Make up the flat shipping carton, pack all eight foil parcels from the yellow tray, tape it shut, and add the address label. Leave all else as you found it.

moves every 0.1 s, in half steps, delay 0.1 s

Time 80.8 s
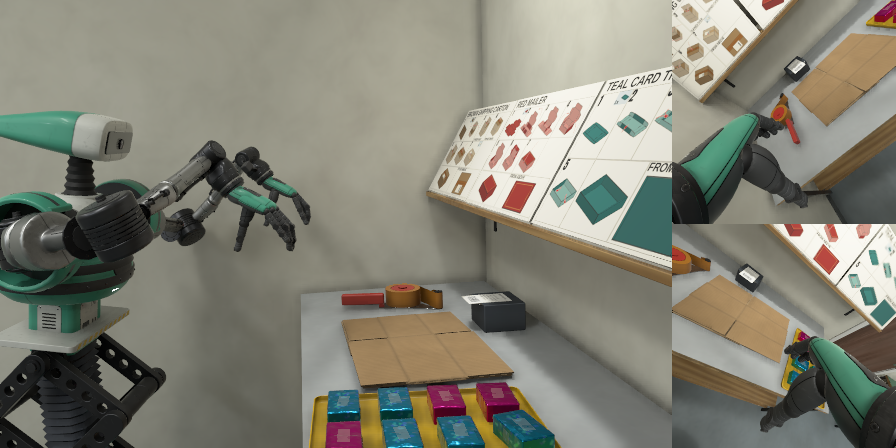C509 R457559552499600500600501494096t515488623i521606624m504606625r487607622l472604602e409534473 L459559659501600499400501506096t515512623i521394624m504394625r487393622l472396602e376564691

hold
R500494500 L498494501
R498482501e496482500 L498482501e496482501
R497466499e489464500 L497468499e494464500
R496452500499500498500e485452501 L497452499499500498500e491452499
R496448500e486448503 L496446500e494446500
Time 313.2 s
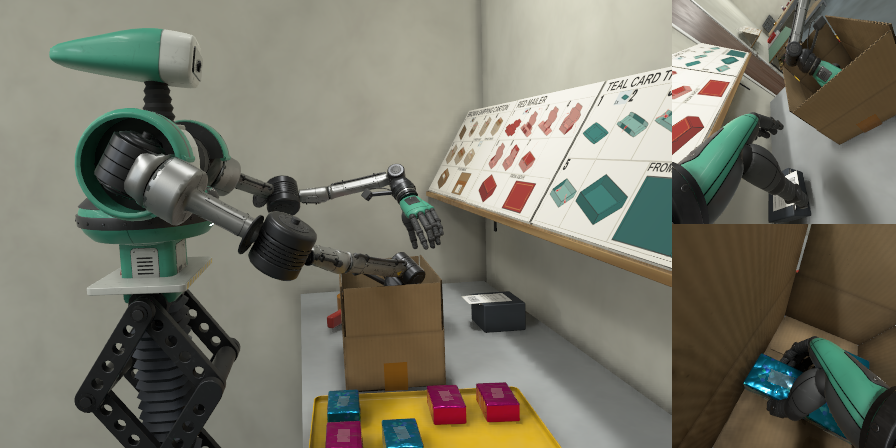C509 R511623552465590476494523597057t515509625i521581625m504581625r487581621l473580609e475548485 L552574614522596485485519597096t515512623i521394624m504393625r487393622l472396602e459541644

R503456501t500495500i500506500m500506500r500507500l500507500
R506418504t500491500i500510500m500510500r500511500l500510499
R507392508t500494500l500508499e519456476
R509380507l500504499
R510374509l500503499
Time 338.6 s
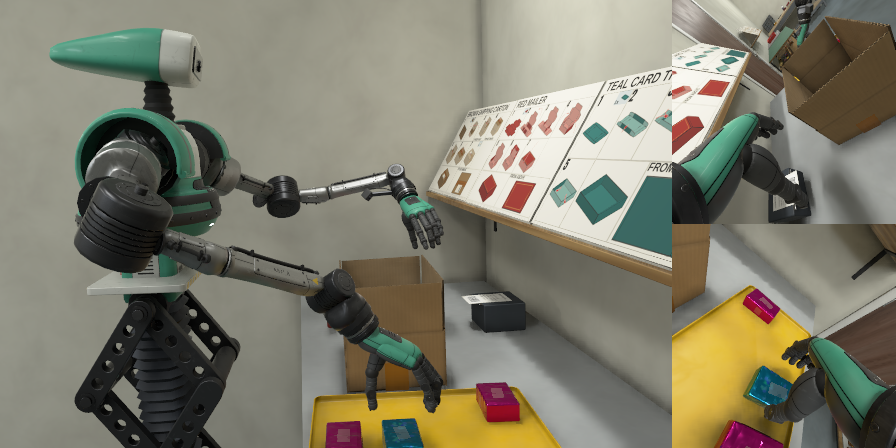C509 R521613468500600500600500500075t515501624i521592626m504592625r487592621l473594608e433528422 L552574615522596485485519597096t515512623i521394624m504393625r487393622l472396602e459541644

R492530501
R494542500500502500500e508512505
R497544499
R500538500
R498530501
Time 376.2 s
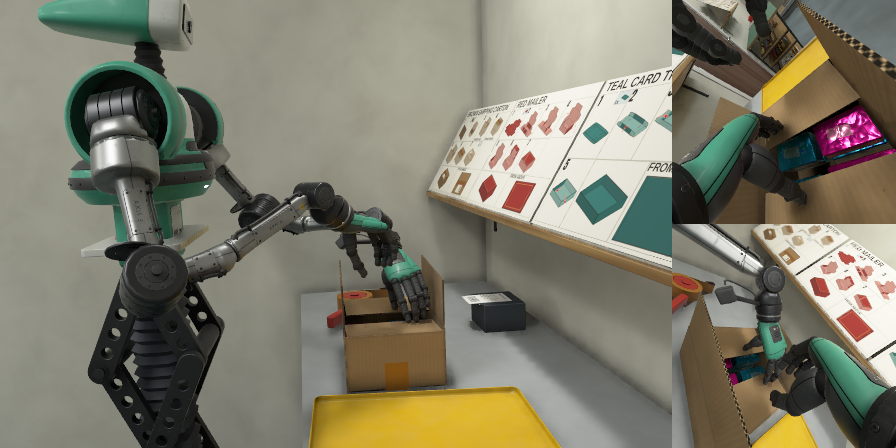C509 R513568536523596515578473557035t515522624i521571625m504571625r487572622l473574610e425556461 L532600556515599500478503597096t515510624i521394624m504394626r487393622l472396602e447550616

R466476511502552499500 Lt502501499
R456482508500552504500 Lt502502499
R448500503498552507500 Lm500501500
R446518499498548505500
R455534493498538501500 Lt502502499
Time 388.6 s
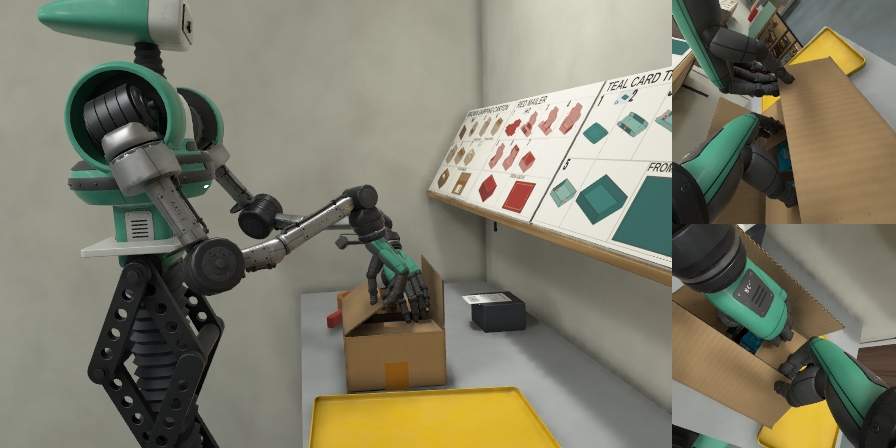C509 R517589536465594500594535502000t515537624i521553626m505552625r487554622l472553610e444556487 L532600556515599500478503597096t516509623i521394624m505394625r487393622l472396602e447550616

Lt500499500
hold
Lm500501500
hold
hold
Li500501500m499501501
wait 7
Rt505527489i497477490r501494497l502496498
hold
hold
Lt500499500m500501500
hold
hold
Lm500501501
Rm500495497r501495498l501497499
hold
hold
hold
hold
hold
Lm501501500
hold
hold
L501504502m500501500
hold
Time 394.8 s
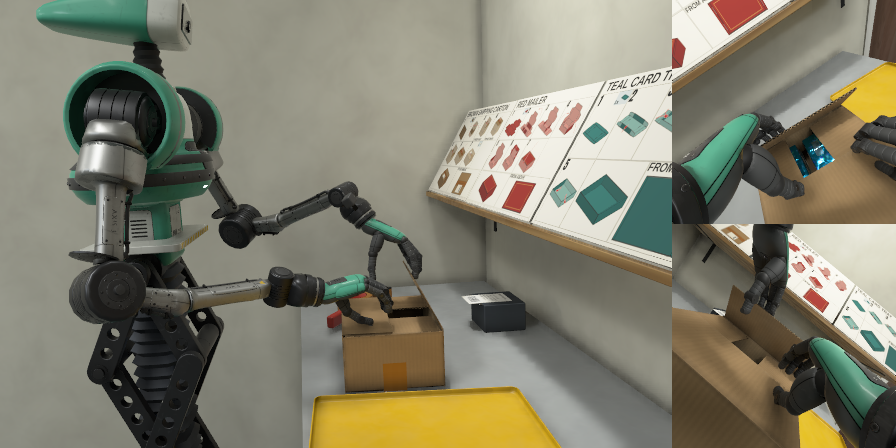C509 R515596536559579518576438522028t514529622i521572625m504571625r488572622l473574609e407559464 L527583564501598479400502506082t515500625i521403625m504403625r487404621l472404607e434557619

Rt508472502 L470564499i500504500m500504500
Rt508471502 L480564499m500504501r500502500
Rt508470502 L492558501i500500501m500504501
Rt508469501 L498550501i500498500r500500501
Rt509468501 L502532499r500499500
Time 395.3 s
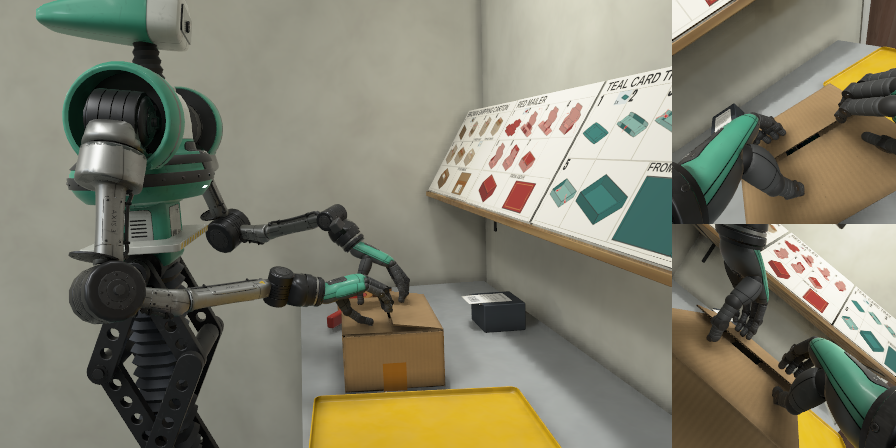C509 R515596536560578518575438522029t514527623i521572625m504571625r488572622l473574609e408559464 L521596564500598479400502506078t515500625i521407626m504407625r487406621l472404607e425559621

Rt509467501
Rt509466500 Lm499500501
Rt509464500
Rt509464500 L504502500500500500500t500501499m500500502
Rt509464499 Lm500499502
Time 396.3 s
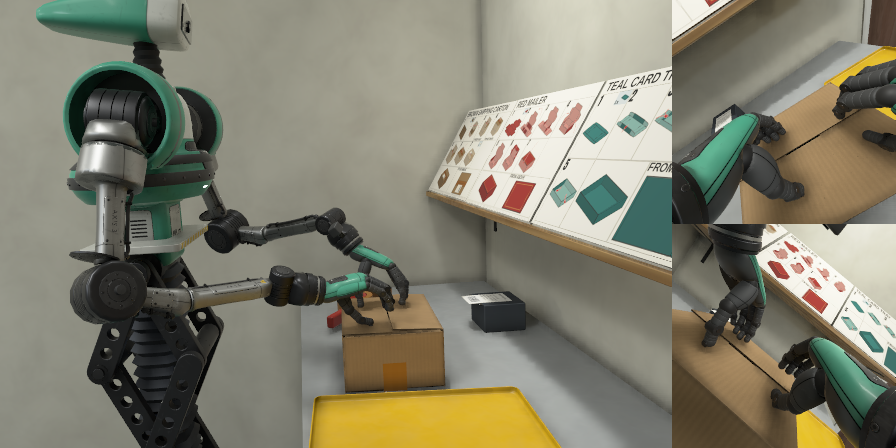C509 R516595536560578518575438522032t515524623i521572625m504571625r488572622l473574609e408559464 L522596564503598480400505506079t515501624i521406625m504408626r487405621l472404607e424560620

Rt512466498 Lt500500501m500496500
Rt511469499 Lt500499500i500501500m500497500r500501500l500501500
R494508502t509470499 Lt500504500i500495500m500491499r500495500l500496498
R492480501500500504500t509471499 Lt500509499i500493500m500484499r500490500l499492496
R501450487500500511500t504475499 L503506501500500504500m500484499l500493497
R513428472501500519500t501486499 L501510502499500509500m500488499l500496498
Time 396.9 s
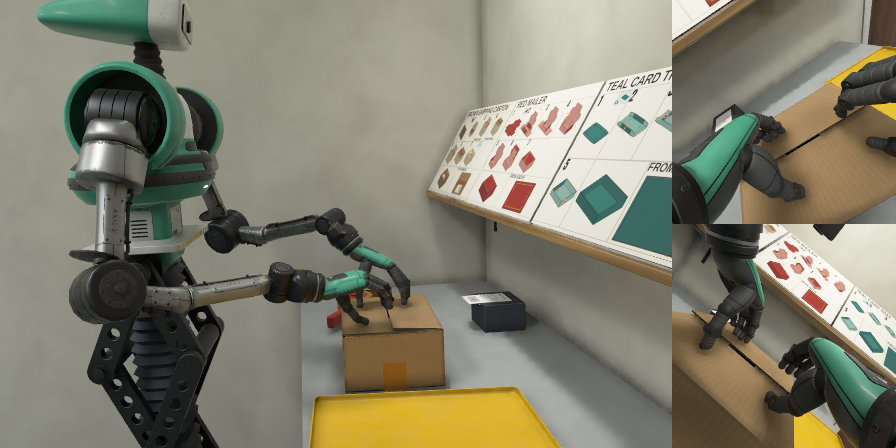C509 R515592535558580518577440522050t524506624i521572625m504571625r488572622l473574609e410557459 L522596564503598480400504506095t515507624i521400625m504396625r487398622l472399604e424560620

R522420462500500528500t496504501e575452427 L498508501t500502500i500498500
R528420460499500532500t494519502e584444434 L497500499i500497500m500500501
R525428465499500530500t494522501 L496488500m500506501
R519440471499500526500t495516500 L494478500m500507501
R510462481500498517500 L492472501m500509501
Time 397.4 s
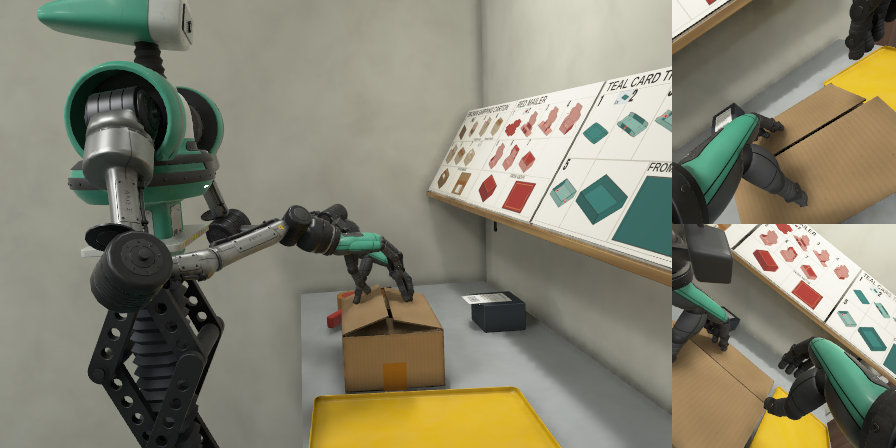C509 R520572525536592517589461522040t518517625i521572625m504571625r488572622l473574609e428545444 L521594564500598480400501506096t515512623i521396625m504389625r487393621l472397603e425559621

R502482493t498504500 L489468500t500496501i500502500m500505501r500505501l500503501
L491464499t500492502i500504501m500504501r500501501l500499500
L494460500t500490503m500505501
L498452501t500503499i500495498m500501500l500499500
L500446500i500492497l500499500
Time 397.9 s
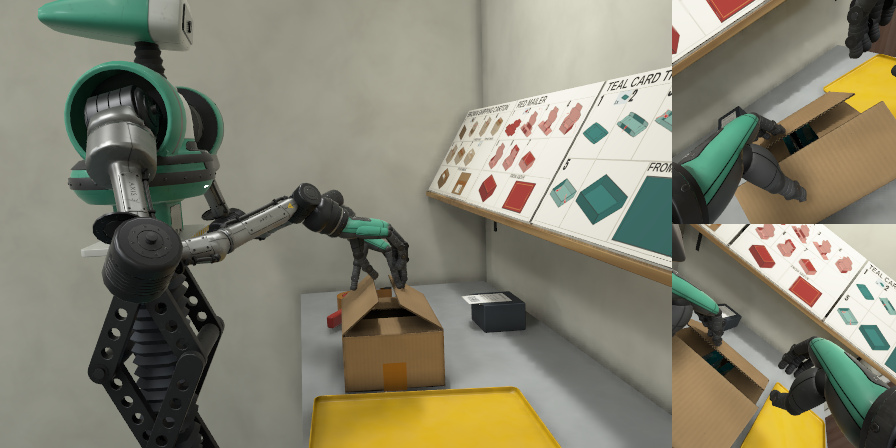C509 R520569524531593518591465522034t515523625i521572625m504571625r488572622l473574609e430543443 L519584564500598479400501506088t515504625i521403627m504397626r487395622l472397603e426559621

L500458500
L500480500i500495499
R500500500
Ll500499500
Rt500499500m500501500r500501500
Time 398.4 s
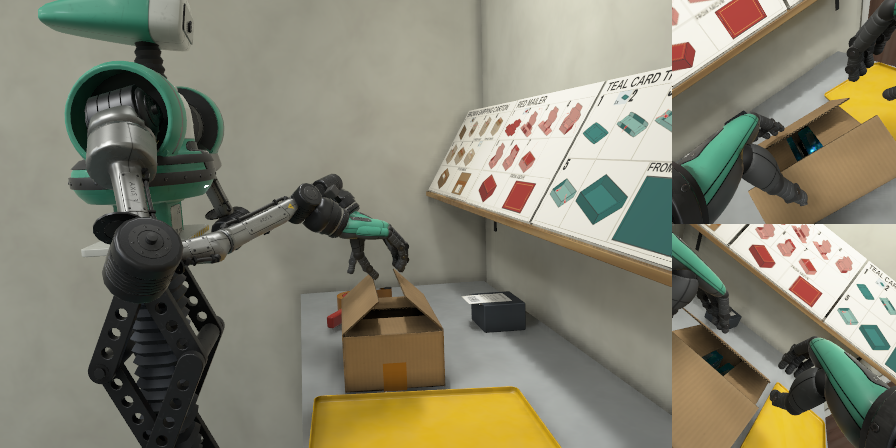C509 R521569524531593518591465522034t515523625i521572625m504571625r488572622l473574609e430543443 L519577564499598479400501506096t515510623i521396625m504396625r487395622l472397603e428558621

R503492520501502508500t500493500i500506500m500507500r500506500l500506500 L500486522
R506480549504504522500t500489500i500510500m500511500r500510500l500510500 L499462556
R507472576506506534500r500509500 L492446586499496498500
R508472595508508540500 L479440604497490493500
R502480602510514537500e577512604 L467438611496484489500
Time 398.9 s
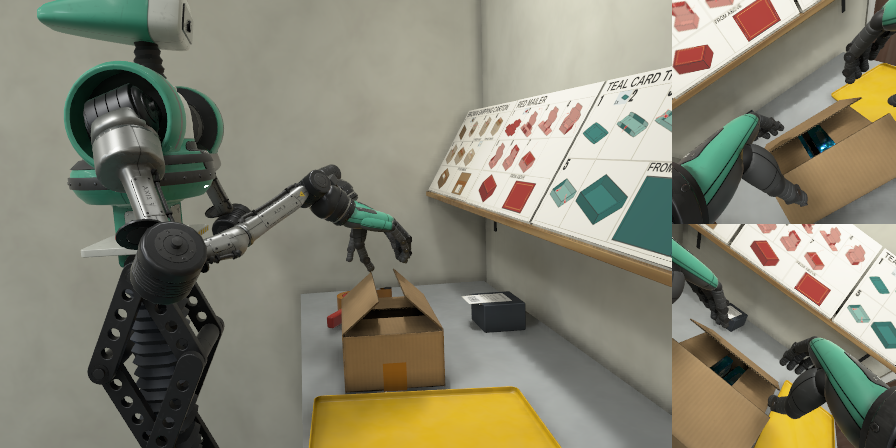C509 R521565536514597521597482518053t515513625i521581625m504581625r488582622l473583609e444547458 L518568578502598479400502504096t515511623i521396625m504396625r487395622l472397603e424556631

R495492602509522531500 L458440612495480487500
R492502599511530524500 L455442609494478485500
R490506600512534515500e523510600 L455442609494476483500
R487508603515536505500e520498582 L456442610494476483500
R488508605516536498500e512498577 L456444610494476483500
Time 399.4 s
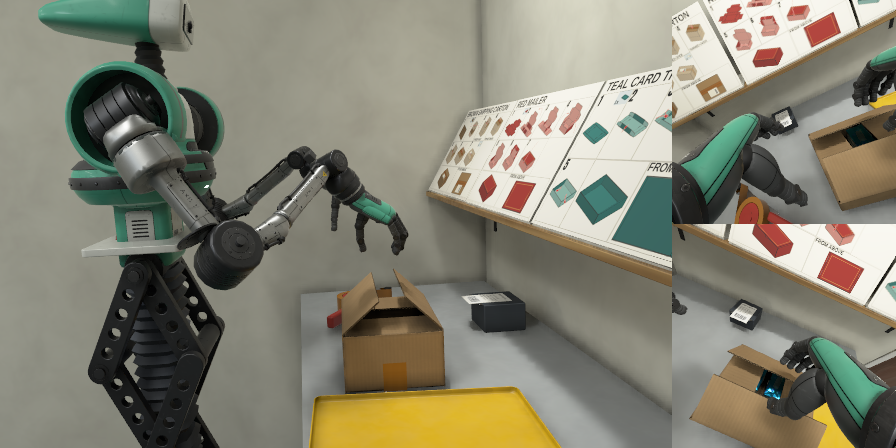C509 R519564564498595531600505493055t515512625i521581625m504582625r488582622l473584609e455549485 L508552608520595476403517484096t515511623i521396625m504396625r487395622l472397603e402552642

R489512602519532493500e496504581 L456444610496476484500e427496487
R489516602519530489500e486504578 L456444610496478484500
R492524599522530485500e500492562 L460450598495480487500
R499534594525530482500e514480548 L468460580496482489500
R504538580526526484500e517476541 L481476552497488493500
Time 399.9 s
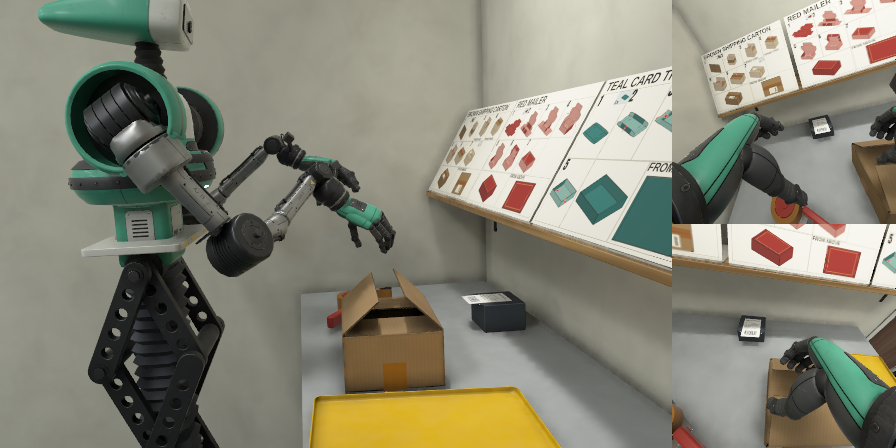C509 R518568590515589544594501466055t515512625i521581625m504582625r488582622l473584609e454549501 L498538634537590477410528466096t515511623i521396625m504396625r487395622l472397603e389551639

R505536564523520487500e516476537 L493490522
R504526539516512492500e510484526 L500498504500498500500
R503512514507506495500e504494509
hold
hold
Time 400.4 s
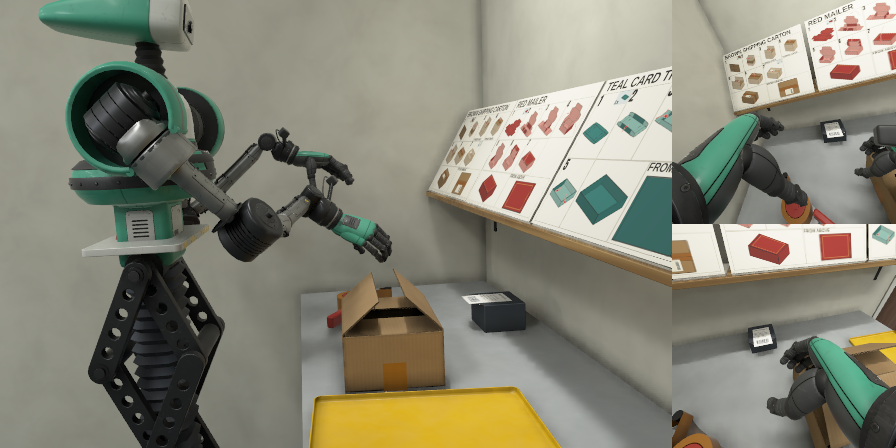C509 R519575605532578553587498451055t515512625i521581625m504582625r488582622l473584609e458544510 L495535641542588478414531460096t515511623i521396625m504396625r487395622l472397603e387551637

hold
Lt506497501i500497499m500499500
R500500500 Lt535475501i502488495m500490499r500496499
Lt556445488i504473485m500477496r499485494l497495497
Lt550420468i505467477m500465488r497476489l494490493
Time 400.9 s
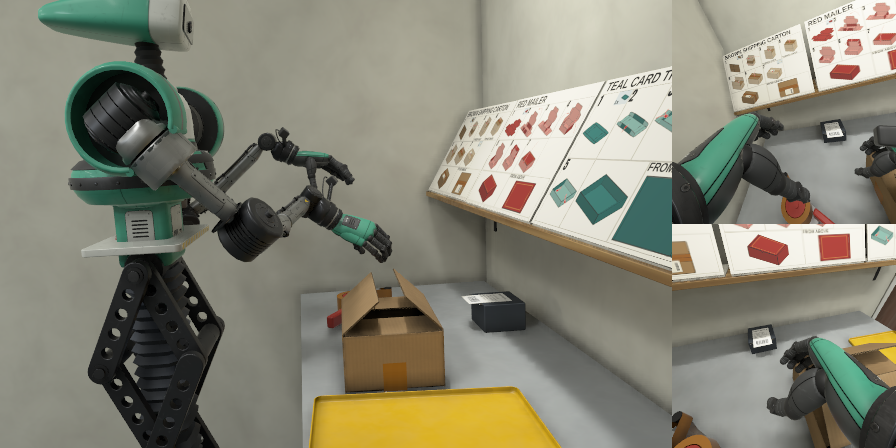C509 R519575605532578553587498451055t515512625i521581625m504582625r488582622l473584609e458544509 L495535641542588478414531460096t527505625i521392623m504393625r487394622l472397603e387551637

Lt513414454i503477482m500464480r496469481l490485487
Lt486438463i502490490m500481487r497480486l491486486
Li501497496m500490491r498489491
Lt487490495m500494494r499494493l498495495
Lt492495498i500496496r499495495
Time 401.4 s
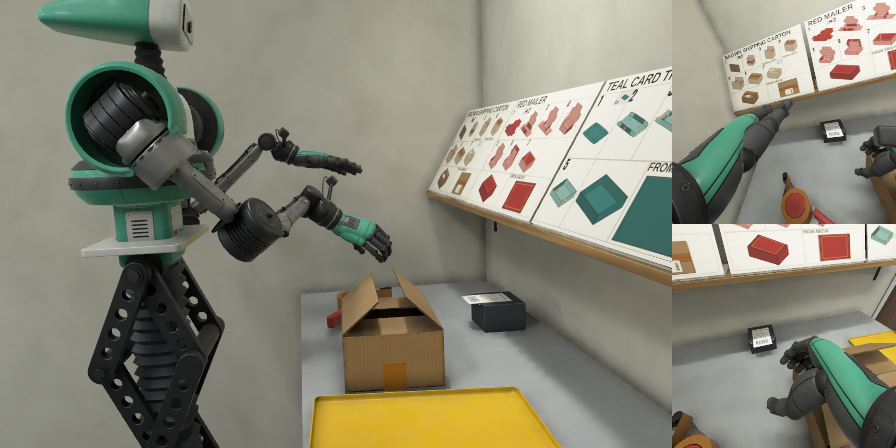C509 R519575605532578553587498451055t515512625i521581625m504582625r488582622l473584609e458544509 L495535641542588478414531460030t561399576i526360600m504350606r483359602l460378586e387551637

B499502500
Lm500498497l500500499 B497507500
Li500499498l500501500 B494514499
Lt501500500r500500499 B491522499
Lm500499498 B489528499
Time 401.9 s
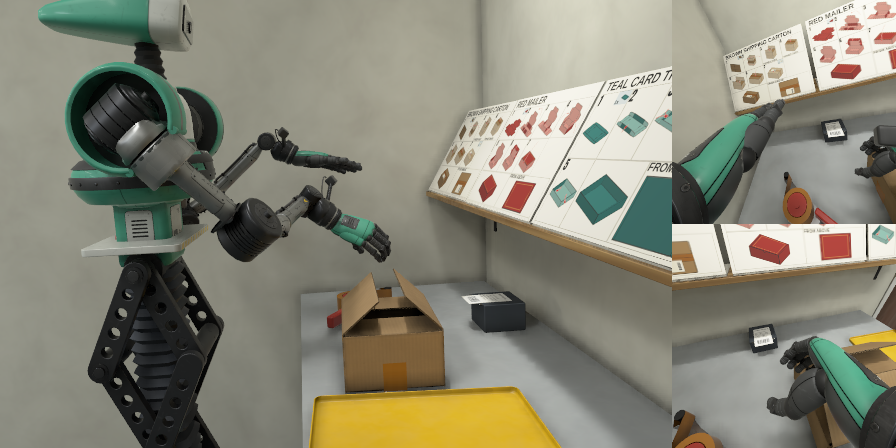C509 R518575608532578554587498451055t515512625i521581625m504582625r488582622l473584609e455544515 L494534644541588478413531461029t556396574i526357598m504347603r482355598l460378585e384551643

Lt499500500i500499498r500500499l500499500 B487532499
Lm500499498 B485535499
Lr500500501 B485537499
Ll500500499 B485537499
L500500500l499499498 B485535499
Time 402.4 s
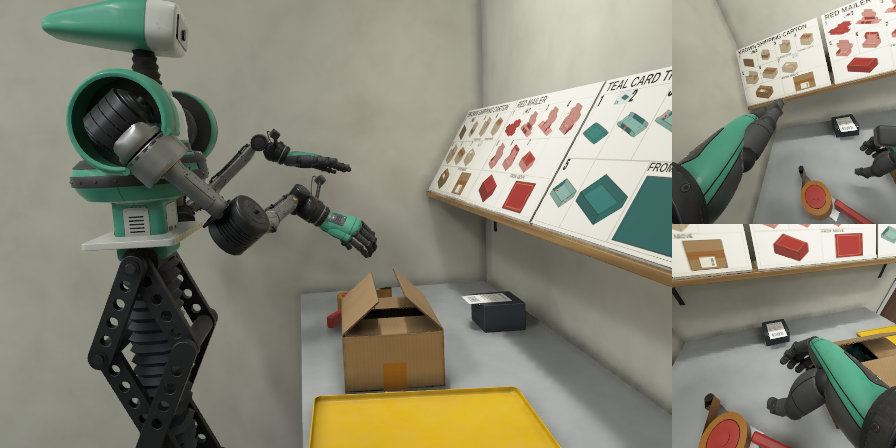C509 R509575627532578553587498451055t515512625i521581625m504582625r488582622l473584609e446544534 L486535663541588478413531461027t555396574i526359600m504349606r482354597l460377585e376551662

B486533499
Lr500500499l499499498 B488529499
B491523499
Lr500500499 B493516499
Ll500498498 B496510500
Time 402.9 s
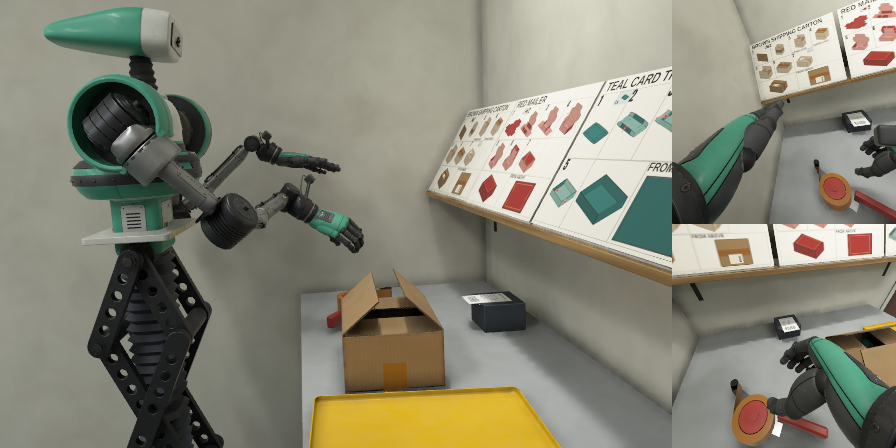C509 R503575643532578553587498451055t515512625i521581625m504582625r488582622l473584609e440544547 L479535679542588477413531461027t555396574i526359600m504349606r482355597l460379587e370551676

hold
hold
Ll500498498
hold
hold
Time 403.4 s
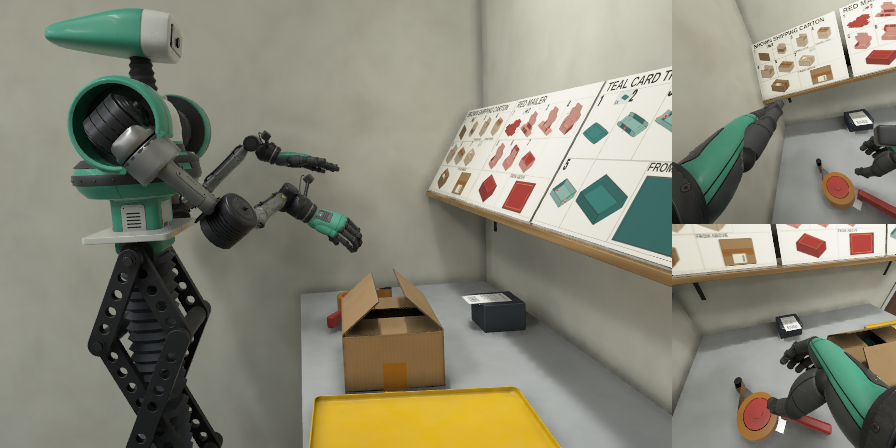C509 R502575643532578553587498451055t515512625i521581625m504582625r488582622l473584609e440544548 L479535679541588478413531461027t555396574i526359600m504349606r482355597l460377585e370551677

hold
R500506500e513496495 L500506500e501508497
R500520500e527496492 L501520497e504524494
R501534497e535506491 L501534497e506540493
R502546499e533514492 L500546500e505550492
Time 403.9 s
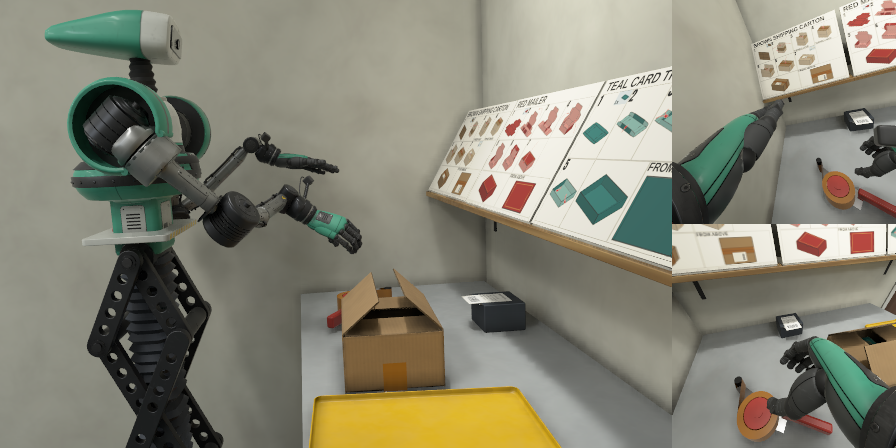C509 R502578643532578553587498450055t515512625i521581625m504582625r488582622l473584609e444544547 L479538679541588478413531461027t555396574i526359600m504349606r482355597l460377585e370556675

R501554502e530518495 L501554502e502552489
R500548500e522524496 L501548502e505550492
R500542500e512536498 L501544502e508548493
R500538500e506542500 L502542499501500502500e509546496
R500538500e504544499 L502548499e506542500
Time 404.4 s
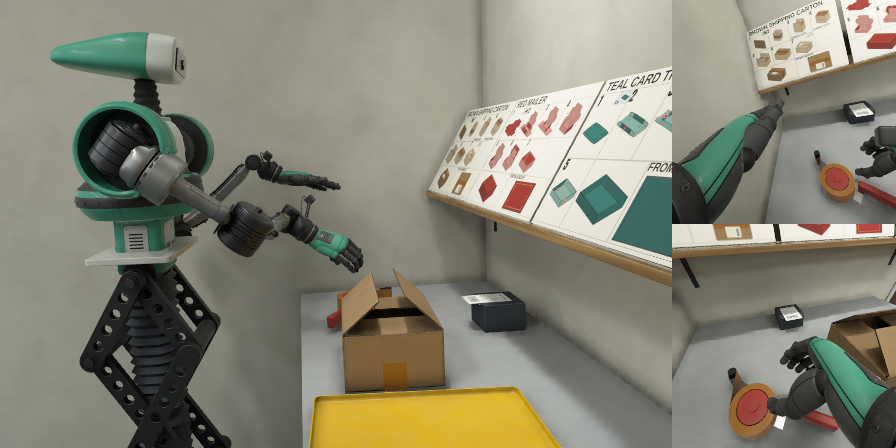C509 R502592643532578553587498450055t515512625i521581625m504582625r488582622l473584609e449552546 L479552680541588477413531461027t555396574i526359600m504349606r482355597l460377585e371570673

R500540500e506544498 L503550501499500503500e503540501
R500542500e506546498 L503552501499500503500e503542501
R500540500e506546498 L504552500500500504500e503542503
R499534498e506544498 L504546499e506540504
R500520500e510538498 L502530499501500502500e509536507
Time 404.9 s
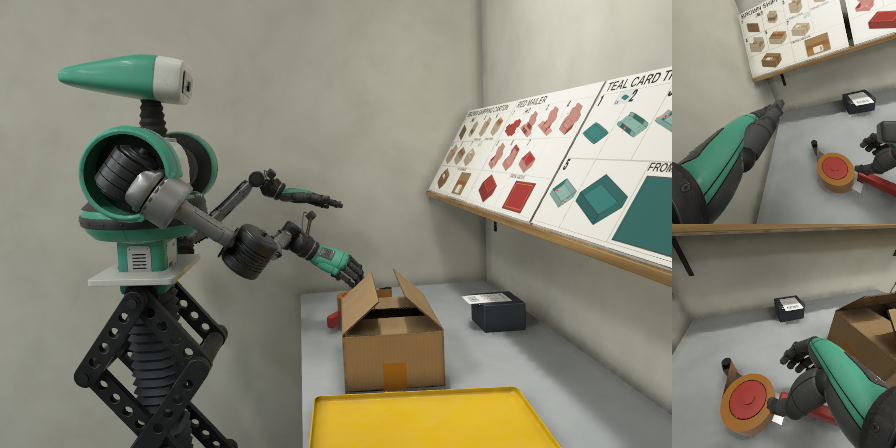C509 R502603643532578553587498451055t515512625i521581625m504582625r488582622l473584609e451564546 L480566680538590477412527461027t555396574i526359600m504349606r482355597l460377585e372581673

Le507520506
hold
hold
hold
hold
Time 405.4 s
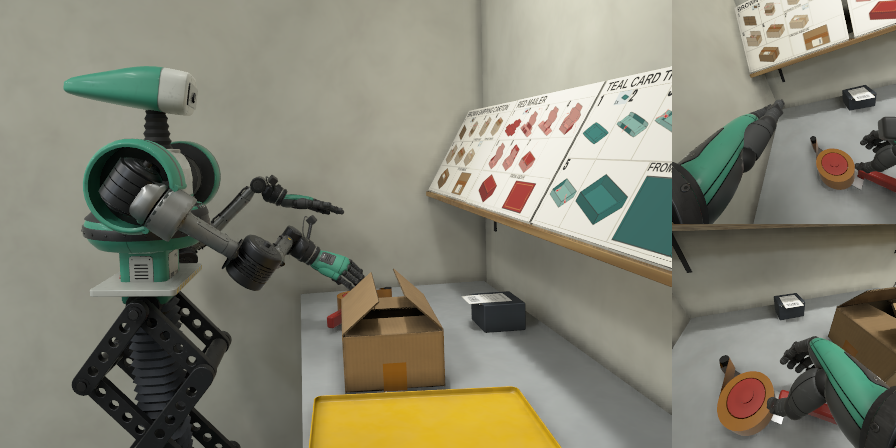C509 R502604643532578553587498451055t515512625i521581625m504582625r488582622l473584609e452567546 L480568680538590477412527461027t555396574i526359600m504349606r482355597l460377585e373583674

R498528488501502502500t500504500i500497501m500497500r500497500l500498500
R496554478501502504500t500506500i500495501m500495500r500495500l500496500
R497566480501502504500i500495500r500495500
R498566488t500505500i500495500m500495500r500495500l499496500e486516497
R498562494t500504500i500494500m500495500r500495500l499496500e489512504
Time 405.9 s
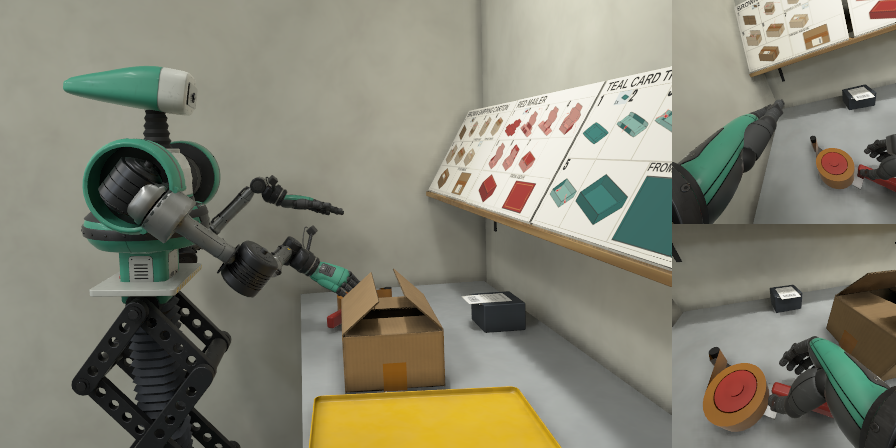C509 R502615640531579553586500449045t515517625i521577626m504577625r488578622l473580609e449571544 L480569679538590477412527461027t555396574i526359600m504349606r482355597l460377585e373583674

R499554498t500504500i500495500m500495500r500495500l500496500e488510509
R499538498t500504500i500494500m500495500r500495500l500496500
R499522498t500505500i500494500m500495500r500495500l500496500
R499510498t499505500i500494500m500495500r500495500l500496500
Rt499505500i500494500m500495500r500495500l500495500
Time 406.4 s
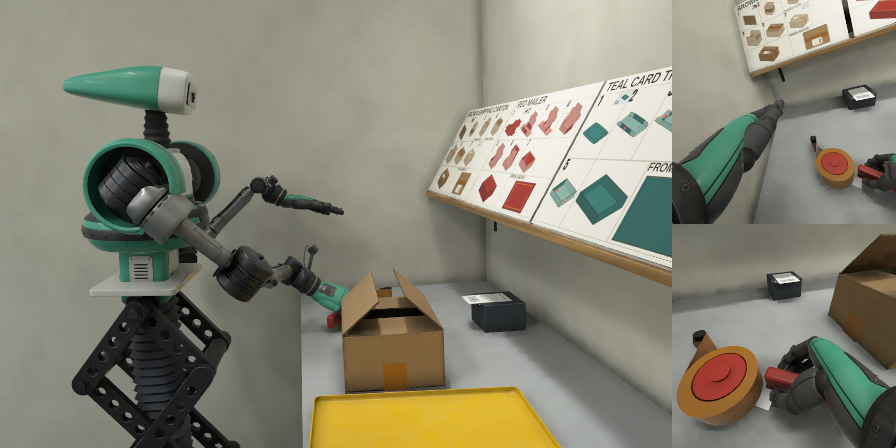C509 R502626640532579553586500449030t516523625i521567626m504569625r488570622l472574609e447573545 L480569680538590477412527461027t555396574i526359600m504349606r482355597l460377585e373583674

Rt500505500i500494500m500495500r500495500l500495500
Rt500505500i500494500m500495500r500495500l500495500
Rt500501500i500494500m500495500r499495500l500495500
Ri500499499m500495500r499495500l500495500
Rm500495500r499495500l500494500
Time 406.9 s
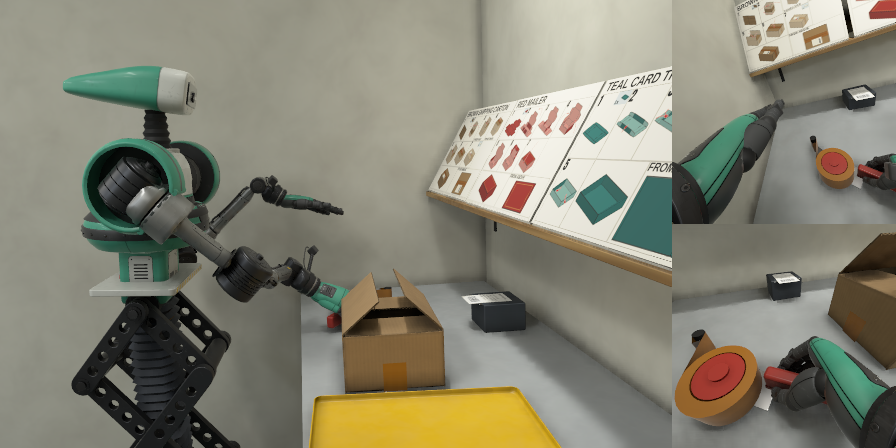C509 R502626639532579553586500449020t515527625i521561627m504562626r488564622l472566609e447573545 L480569679538590477412527461027t555396574i526359600m504349606r482355597l460377585e373583674

Rt501515496i499491497m500498499r500491500l500491500
Rt503527491i499485495m500496497r500493500
R499500503t504535486i499481494m500493496r500496500
R499482503i499482493r500496499l501497499
R499460503r500496498
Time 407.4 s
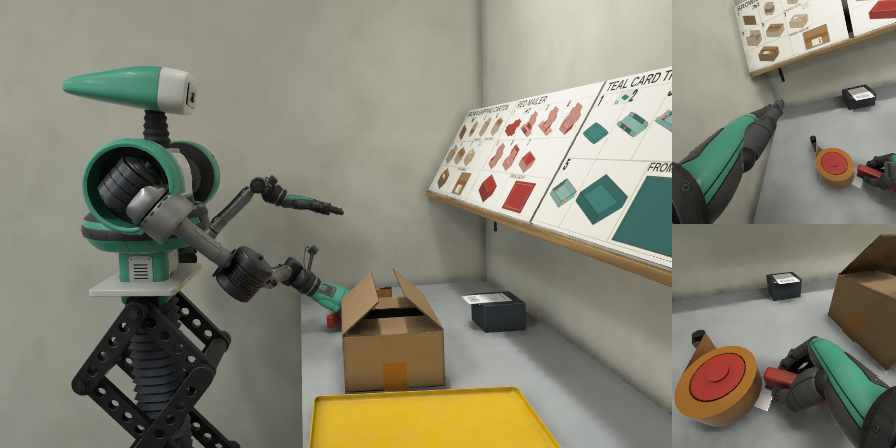C509 R502626639532579553586499449017t515529624i521560626m504560625r487559622l472558610e447573545 L480569679538590477412527461027t555396574i526358600m504349606r482355597l460377585e373583674

R500438500i498481493r501496498
R500430500r500498499e520482490
R500424500e523478493
R498426501e526472495
R498440501e528468496
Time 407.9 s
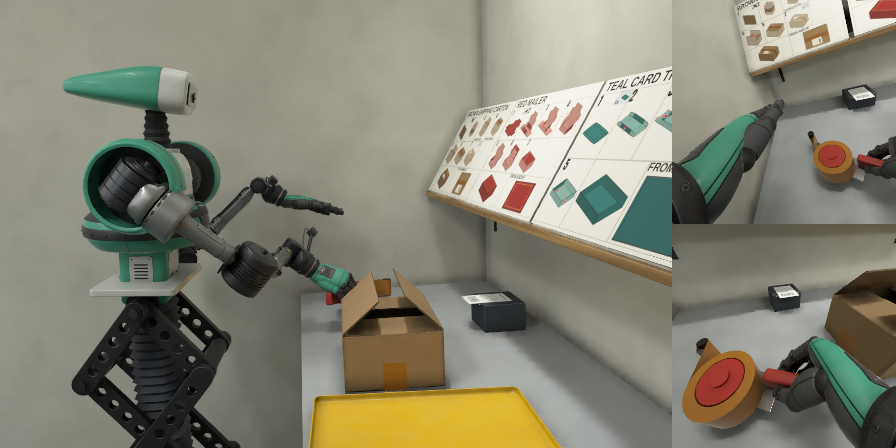C509 R501609639531579553586500449016t513529625i520559626m504561625r487556621l473555609e452567542 L480569680538590477412527461027t555396574i526358599m504349606r482355597l460377585e373583674

R500454500e520474497
R500474500e510488498
hold
R499498498
hold
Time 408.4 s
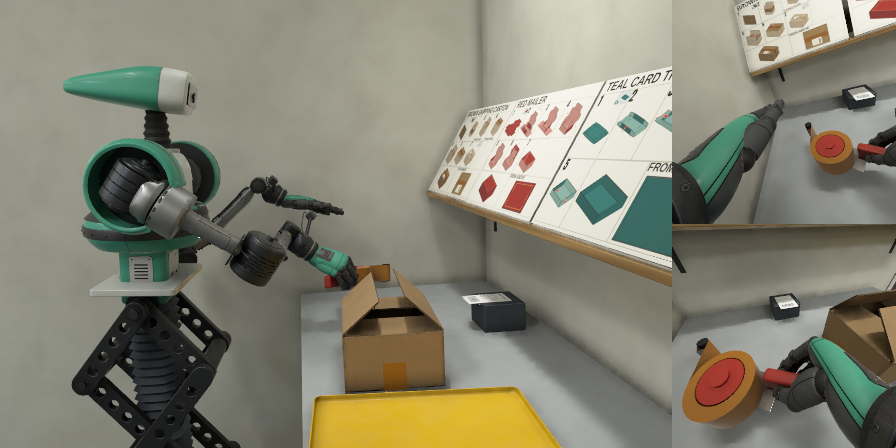C509 R501601640531579552586500449016t513529625i520559626m504561625r487556621l473555609e455564542 L480569680538590477412527461027t555396574i526358599m504349606r482355597l460377585e373584674

R499490498
R500454500t506533486r501499500l499500500e516476498
R500414500504500500500e533448498
R500384500e540428500
R499372498502500499500
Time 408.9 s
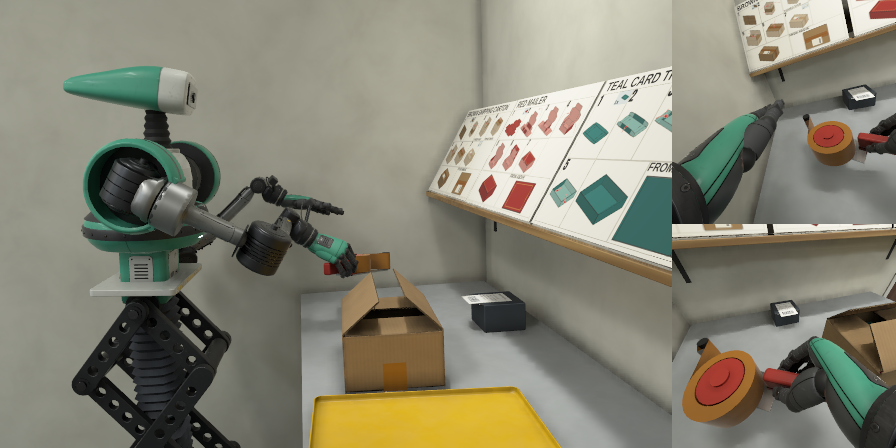C509 R502586640531579553586500449016t514529624i520560626m504561625r488556622l472555609e461554542 L480569680538590477412527461027t555396574i526358599m504349606r482355597l460377585e373583674

R498366490500498500500
R497370474498494501500
R495388440492484501500e523456449
R494412408485474501500e521462413
R494432387484468502500e511470387
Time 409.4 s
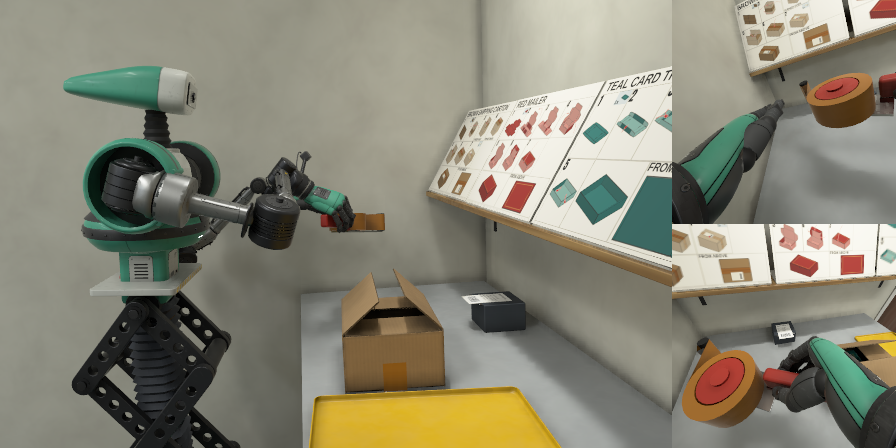C509 R500556628524583550591498459016t514529624i520560626m504561625r488556622l472555609e466542532 L480569680538590477412527461027t555396574i526358599m504349606r482355597l460377585e373583674

R492442377484466504500
R490446376484464504500
R490448378485462501500 L503502497500502500500
R490450378487462500500e458480377 L531510480495514498500
R492450375487462500500e447478381 L560518456492526495500
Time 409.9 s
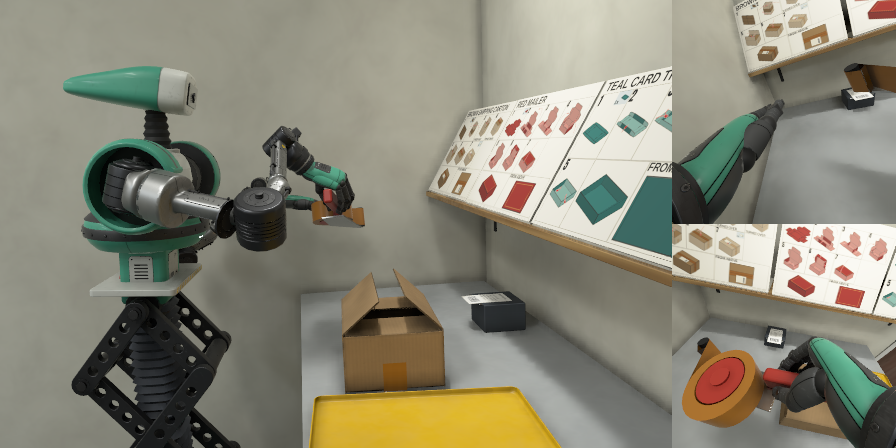C509 R497542595507591542600496492016t514529624i520560626m504561625r488556622l472555609e461537499 L483570677537589474410527465027t555396574i526358599m504349606r482355597l460377585e375584675

R492450375487460500500e437480389 L568520425497526493500
R492452375489458498500e429482401 L562516398508524493500
R492452375490456495500e421482408 L551512380514520493500
R494450374488454492500 L542510373519514493500
R493452372489450489500 L535512372519512493500
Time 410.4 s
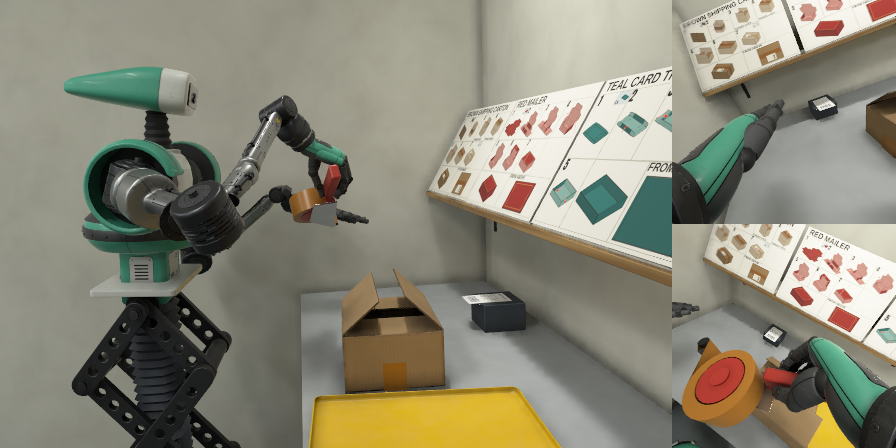C509 R494530561497595530594493532016t514529624i520560626m504561625r488556622l472555609e441532473 L498575650536589473407533486027t555396574i526358599m504349606r482355597l460377585e388586677

R494454374488448485500 L531518371518514496500
R496458375486446480500 L526524371516514498500
R499462377486442475500 L523526374516512498500
R502472375488442474500 L523526374514510497500
R508484373492442473500 L525528373513508495500
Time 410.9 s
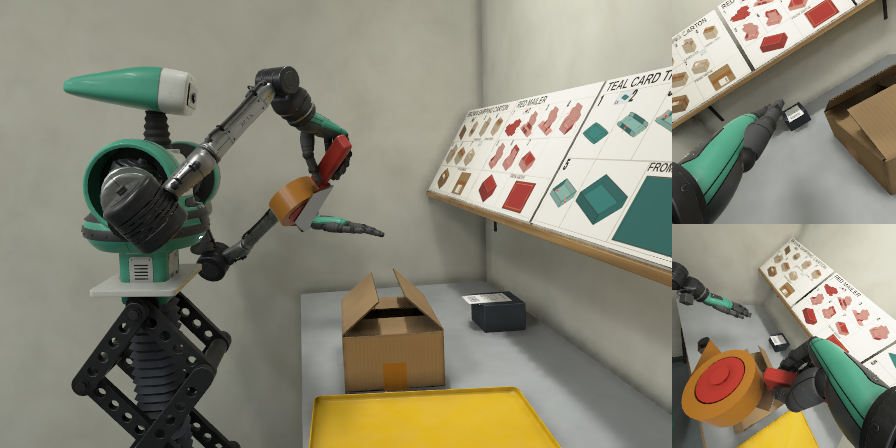C509 R493520530504598519567484572016t514529624i520560626m504561625r488556622l472555609e426529463 L505581620535592483407536501028t555396574i526358599m504349605r482355597l460377585e402589669

R517506374499442475500 L527526372512508493500
R527530377506446476500 L530524374512508491500e553500435
R539556387514456475500 L532526375510506492500i501498497e572484464
R546578401521468475500 L531530382510504492500e586470485
R550594417520480469500 L523540414508504493500e571470497
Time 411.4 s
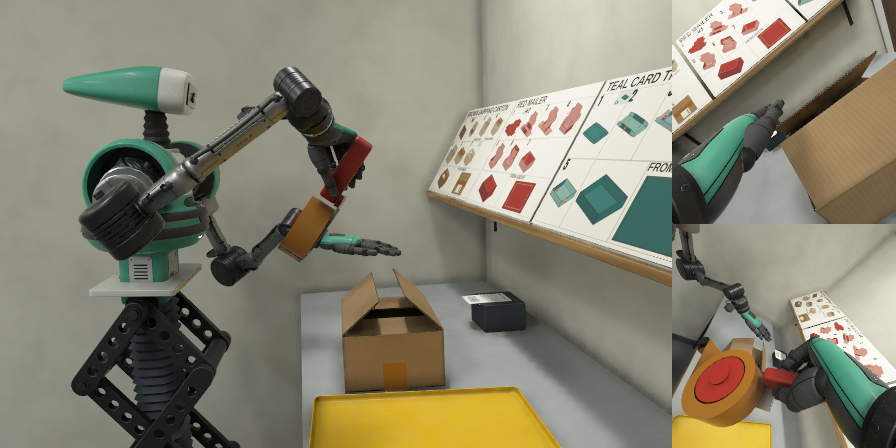C509 R500528499519594529522467592016t515529624i520560626m504561625r488556622l472555609e418530460 L513588585539592491409540511027t555396574i526358599m504349605r482355597l460377585e418590652

R550602428518492461500 L515548449505502496500i500498497e536482499
R547606442513504455500 L505550479
R546608451508512448500 L498546494
R546612457506518447500 L494548502i500498497
R544612464504520449500e482580526 L495556504
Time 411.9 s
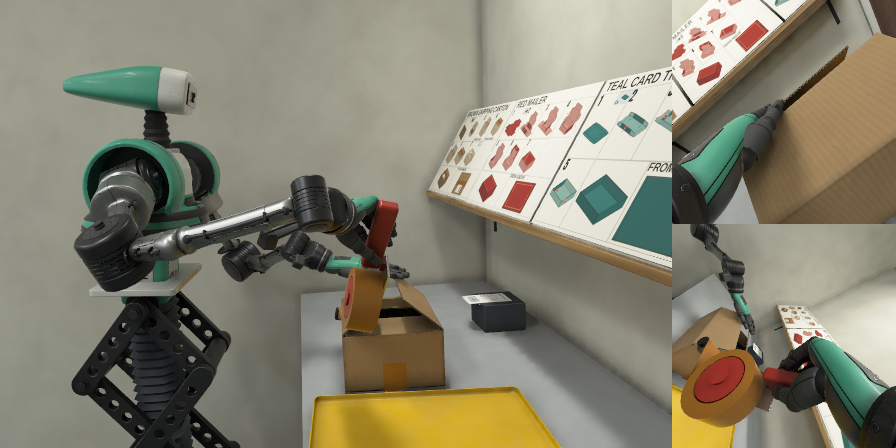C509 R516559481560570539503450586016t515529624i520560626m504561625r488556622l472555609e412547463 L515601575542590494411543513027t555396574i526358599m504349605r482355597l460377585e425587650

R534600487501516463500 L494560502t499500501i501498497
R520576508498512477500t505532487i500480492r500498499l501500500 L488560502
R507538512498506490500 L484550504
L482546504t502501502i501498496
Rt503532487i496482492m500493497 L482540504t503502502
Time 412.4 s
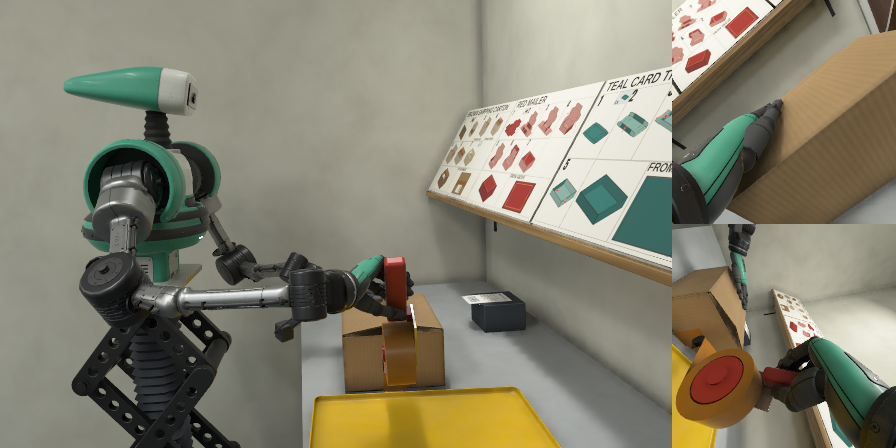C509 R522576480576557532501450586016t517529625i524559626m504561625r488556622l472556609e410559468 L513614575543590494411543513028t554395574i527356597m504347603r482355597l460377585e421589651

L484534504501502502500i500499497m500499498e490500508
L490524502i500499497r500501502e496498508
Lt501501501i501499497m501500499r500501502l499500500
L493520503t503502501i501499497m501501500l500501501
R500498500500500500500 Li501499496m501500499r501502503l500501500
